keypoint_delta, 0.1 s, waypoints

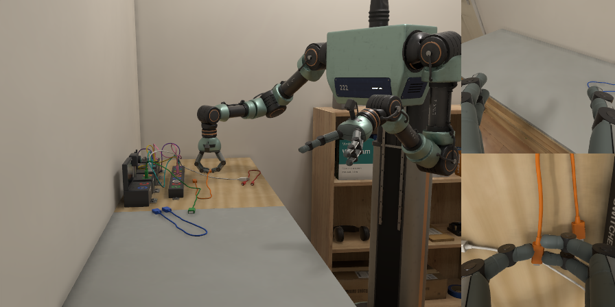R -86 391 1802, 0 100 6, -100 0 3, 7, tips 0 -13 129, 12 11 129, -12 11 130. L 229 193 1107, -75 41 -52, -57 0 82, 126, tips 0 75 145, 12 -74 147, -12 -74 147. Base. Camera 1228, 0 17 99, 100 1 0

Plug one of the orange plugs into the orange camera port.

R499491500495501500508501500t500514491i500489494m500487493 L500499499501503500501503500 B500499500
